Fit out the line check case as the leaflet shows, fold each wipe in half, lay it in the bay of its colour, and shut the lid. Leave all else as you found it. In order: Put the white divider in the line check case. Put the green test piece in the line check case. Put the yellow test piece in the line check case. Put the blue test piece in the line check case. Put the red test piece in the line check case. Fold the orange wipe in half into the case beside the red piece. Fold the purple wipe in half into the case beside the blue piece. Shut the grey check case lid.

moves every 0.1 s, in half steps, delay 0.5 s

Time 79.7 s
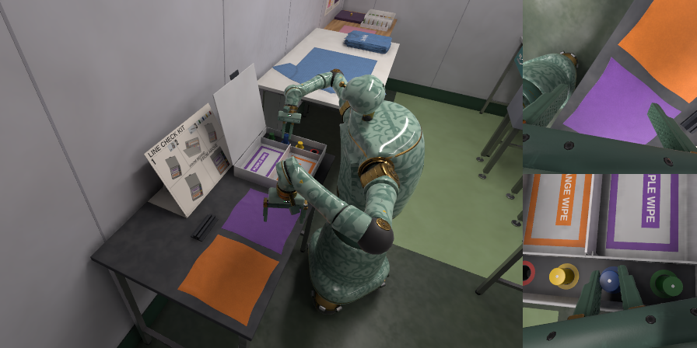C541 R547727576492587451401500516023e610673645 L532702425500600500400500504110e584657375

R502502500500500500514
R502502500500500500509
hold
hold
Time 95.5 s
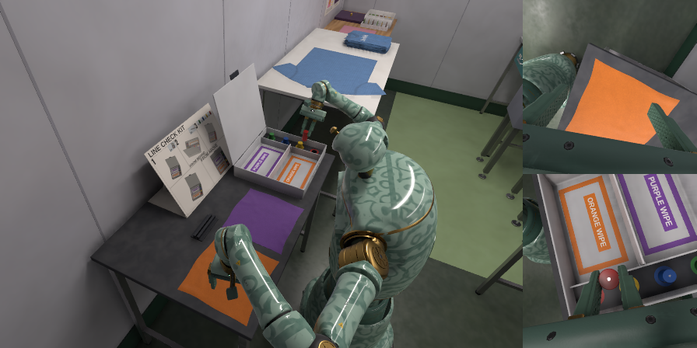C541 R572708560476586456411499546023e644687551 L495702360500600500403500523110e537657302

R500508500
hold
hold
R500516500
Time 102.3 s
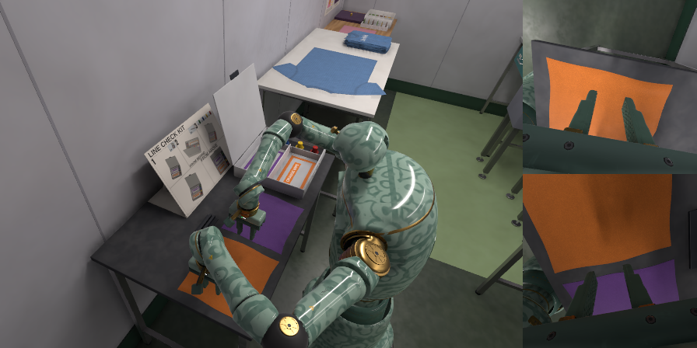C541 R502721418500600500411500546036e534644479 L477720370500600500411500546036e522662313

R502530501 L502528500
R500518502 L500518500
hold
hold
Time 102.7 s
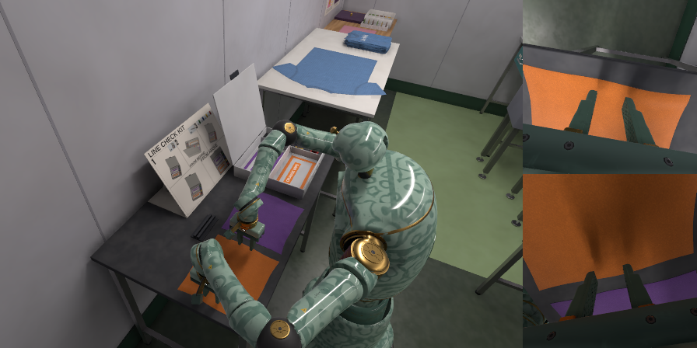C541 R503736418500600500412500548036e531653479 L476734371500600500413500549036e521668314

R500504500500500500490 L500504500500500498490
R500504500500500500490 L500506500500500498490
R498504500500500500490 L502504500500500498490
R498502500500500500490 L502504500500500498490
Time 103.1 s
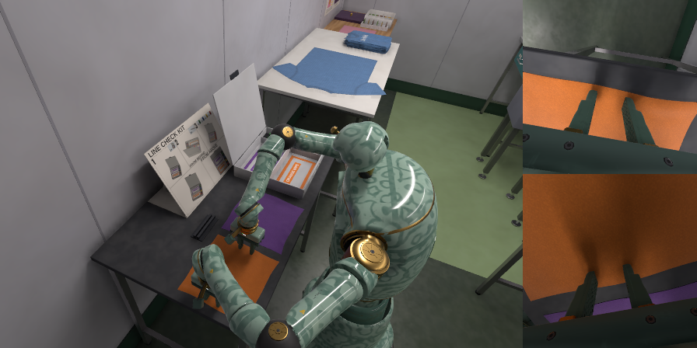C541 R503740418500600500413500549036e530655478 L477737371499600500412499548036e521670314

R499504502500500502490 L502504500500500498491
R500504502500500502492 L504506499500502500492
R500504500500500500494 L504504499
R500502500 L504504499500500498495
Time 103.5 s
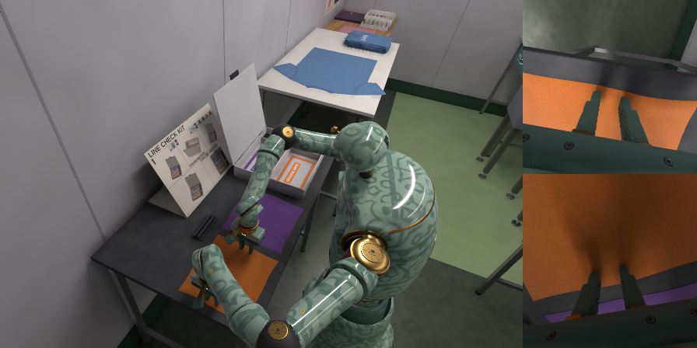C541 R503740418501600500413501549022e530655478 L476737371499600500412499548018e520670314

R500502500500500500495
hold
hold
L504498499
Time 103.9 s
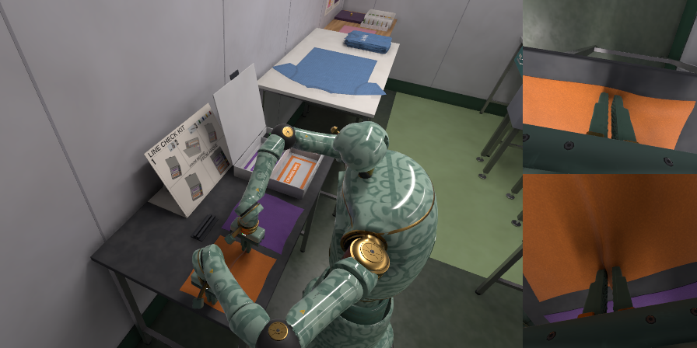C541 R503740418500600500413500549003e530655479 L476737371499600500413499549006e521670314

L504492501
L502486501
L502484501
hold
hold
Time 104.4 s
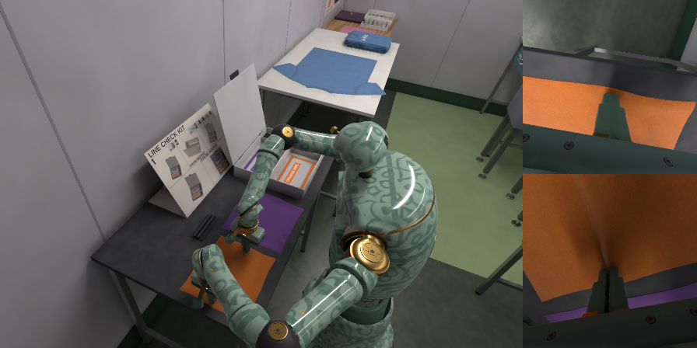C541 R503740418500600500413501549002e530655479 L477737371499600500413500549000e521670314

hold
hold
hold
L500498502500500500538
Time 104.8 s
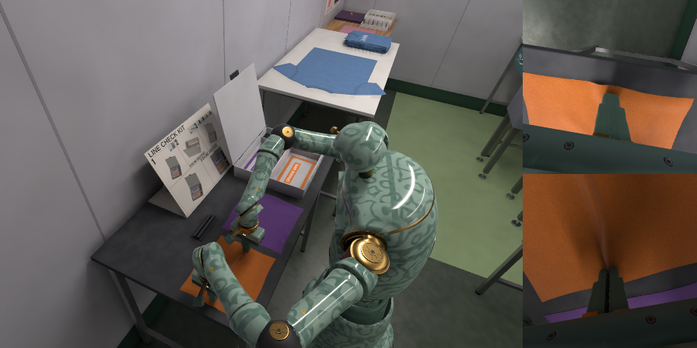C541 R503740418500600500413500549002e530655479 L477735371500600500413500549000e521669314

hold
hold
hold
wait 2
L502506500
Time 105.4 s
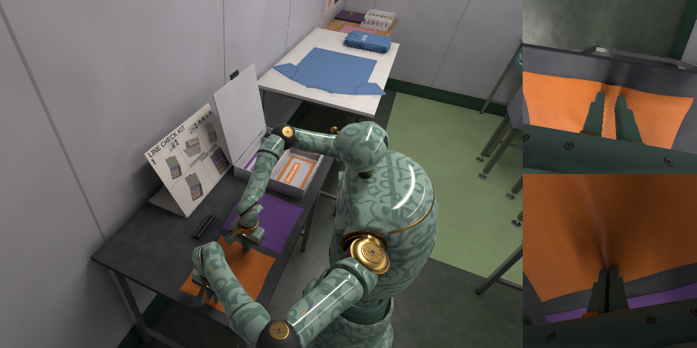C541 R503740418501600500413501549002e530655479 L477735371500600500413500549038e521669314

L502510500
L501512498
L500512500e500498500
L500508500
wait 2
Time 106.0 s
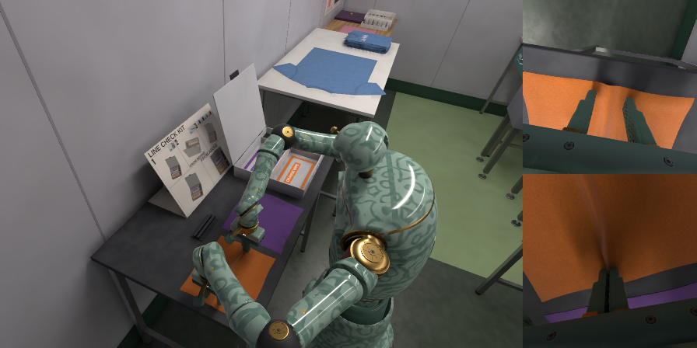C541 R503740418501600500413500549002e530655479 L477736371500600500413500549038e521669314

L500504500500500500493
L500506500
hold
L502504500500500498493
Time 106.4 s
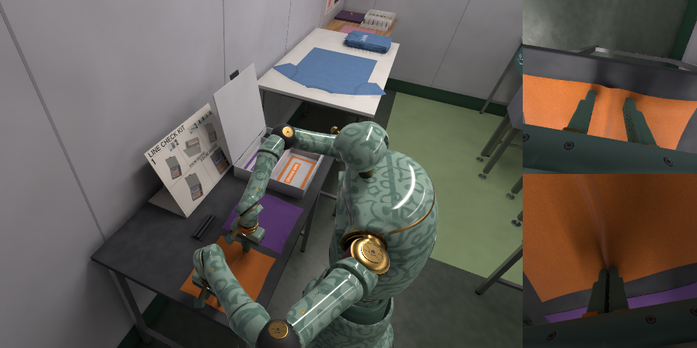C541 R503740418500600500413500549002e530655479 L477737371500600500413500549038e521669314

hold
L502506500500500498493
hold
L502504500500500498493
hold
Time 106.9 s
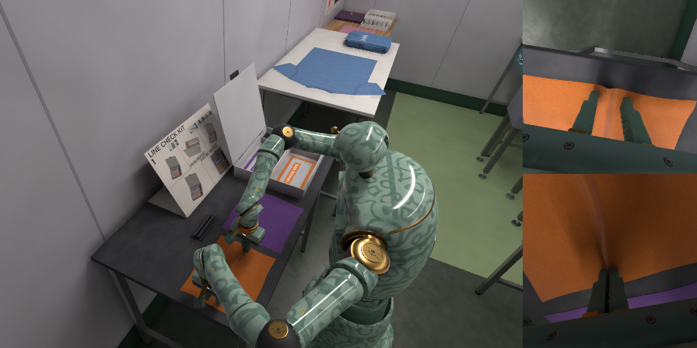C541 R503740418500600500413500549002e530655479 L477737371499600500413499549024e521669314

L502506500500500500496
hold
L501504498500500498497
hold
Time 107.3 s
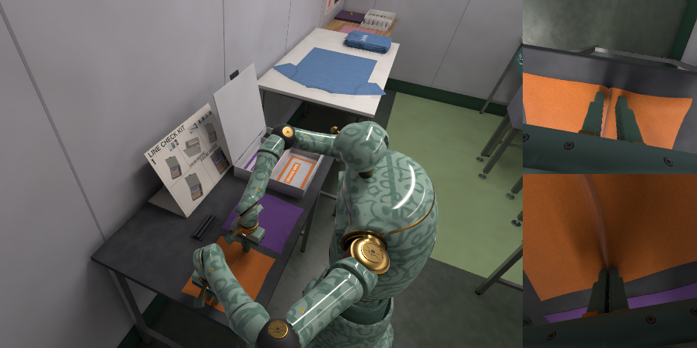C541 R503740418500600500413500549002e530655479 L477737371499600500413499548011e520669314

hold
hold
R500474500 L500476500
R500442500 L500446500500500500504
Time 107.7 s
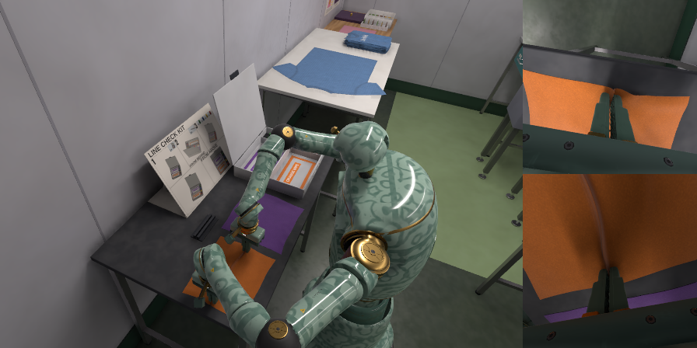C541 R503740418500600500413500549002e530655479 L477737371499600500413499548002e520669314

R502416501 L500418500
R504404501 L502406500
R502400501 L500402500
R500400500502500500500 L499400502
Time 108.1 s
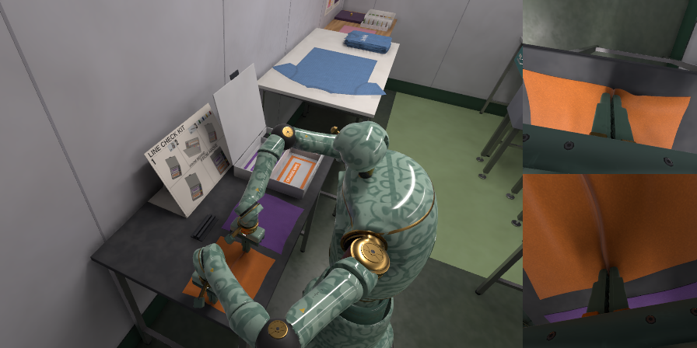C541 R503738418500600500413500549002e531654479 L477736371500600500413500548002e521668314

R500398502 L501398504
R504402507 L504404509e506446515
R510414533500496500500e531446523 L514418533500496500500
R517432562500494500500e531450552 L526436562500492500500
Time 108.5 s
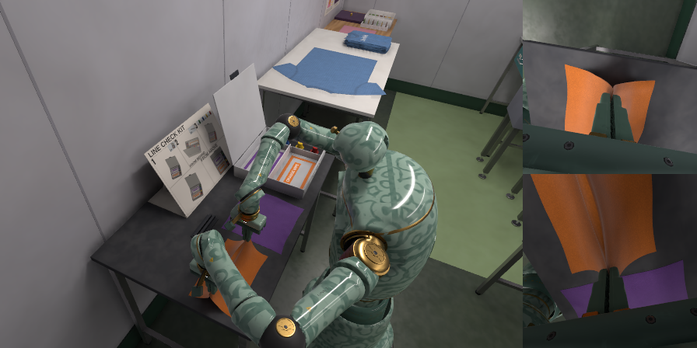C541 R503718418500600500413500549002e534643481 L477717371499600500413499549003e522661314

R522460587500492500500e528468582 L538462585500490500500
R526486603502488500500 L543484597500490500500
R527498609501488498500 L543494600500488498500
R529498608501488498500 L543494600500488500500
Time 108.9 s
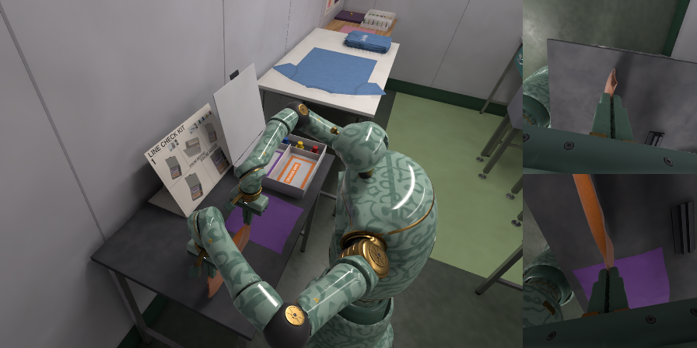C541 R503697421500600500412500547002e540631483 L479697374499600500412499547003e523650317

R530500612502488500500 L546494602502488500500
R530500612502488500500 L546496602502488500500
R527500611502488500500 L543496600502488500500
R527500611502488500500 L543494600502490501500
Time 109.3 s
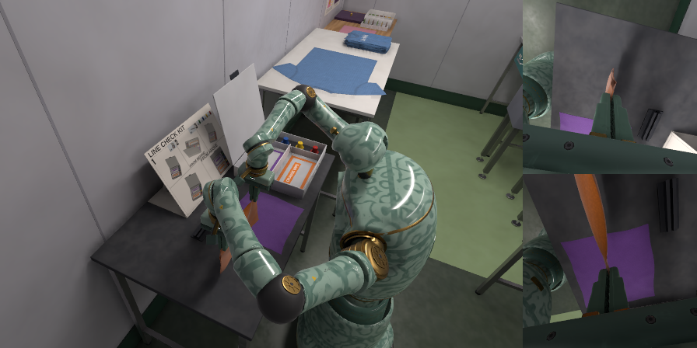C541 R508692442500600500409500541002e547626503 L487691394500600499409500540003e518641329

R527500611502488500500e566508576 L544494602502490501500
R528500606502490500500 L543496599502488500500
R524500587501492498500e551522557 L536496580502490500500
R516502564501492498500e533528543 L525498558502494501500
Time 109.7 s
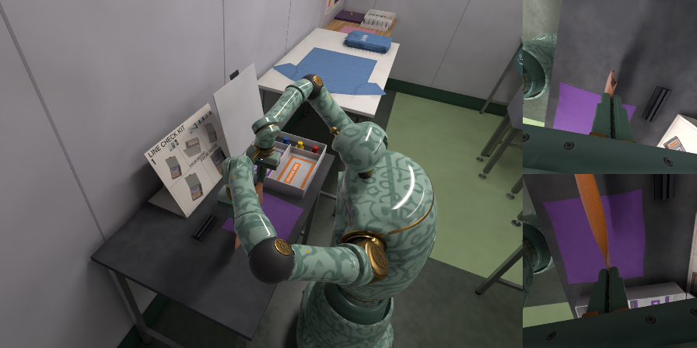C541 R514691465500600500405500532002e558627523 L497691416500600499405500532003e514634346

R508502533e516518523 L512498530
R502500510 L504498507502498500500
hold
L500500498
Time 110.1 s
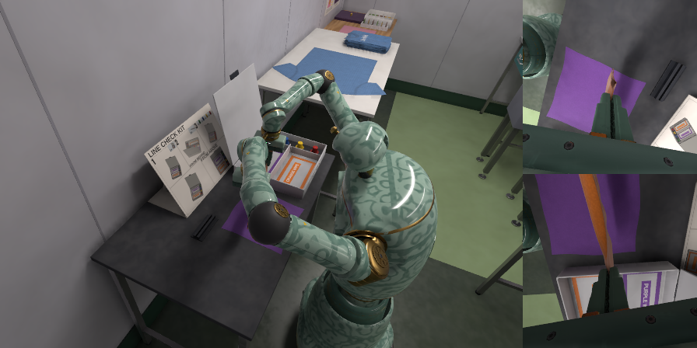C541 R520691487500600499403500525002e571630539 L506690436500600499403500525003e514630364

hold
hold
hold
L500500500
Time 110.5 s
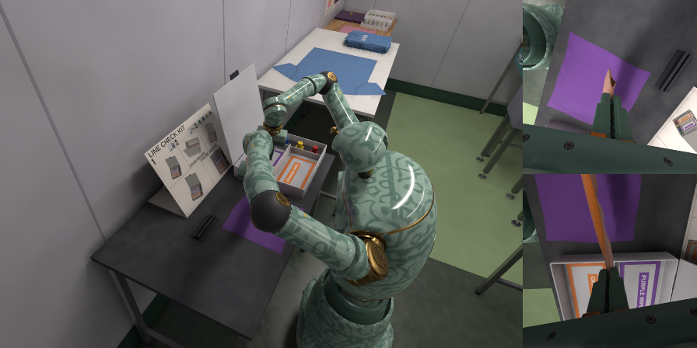C541 R521691491500600500403500523002e573632542 L508690440500600501403500523003e515629367

L500500500
hold
hold
hold
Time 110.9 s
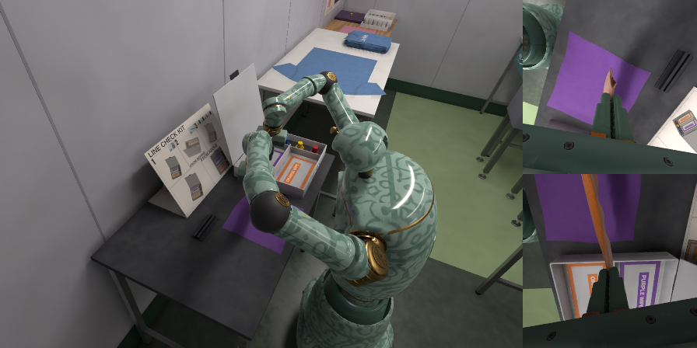C541 R521691491500600500403500523002e573632542 L508690440500600500403500523003e515629368

hold
hold
B500498498
B498491494
L502498501498500500500 B495481488
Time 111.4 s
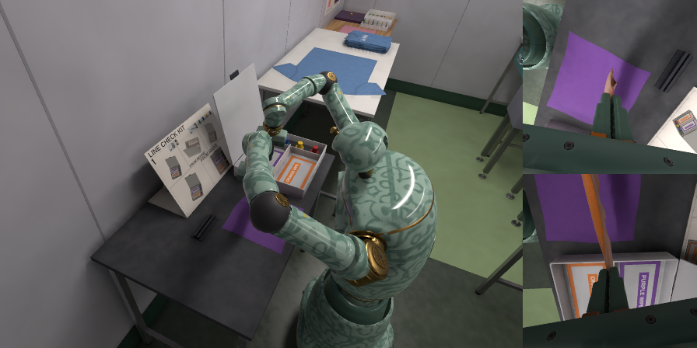C541 R521691491500600500403500523002e573632542 L508690440500600500403500523003e514629368

B493471482
B491462477
B490457473
B489453470
